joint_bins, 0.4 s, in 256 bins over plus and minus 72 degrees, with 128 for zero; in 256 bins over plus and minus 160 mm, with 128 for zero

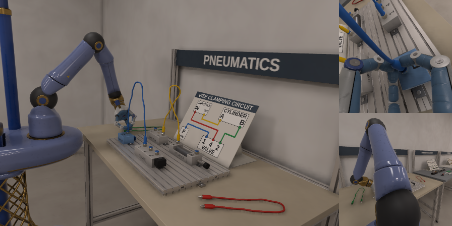R joints 13 35 30 124 -73 79 -50, 421 -129 86, -1 -83 -55, -50 48 -72, 8, tips 0 -11 129, 18 5 132, -7 -1 129. Torso joints 527. Base. Camera -77 -1221 461, 54 81 -23, 84 -55 6

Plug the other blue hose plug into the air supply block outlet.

131 128 129 129 128 122 127 0 128 128 128 128 128 128 128 127 127 128 128 128 128
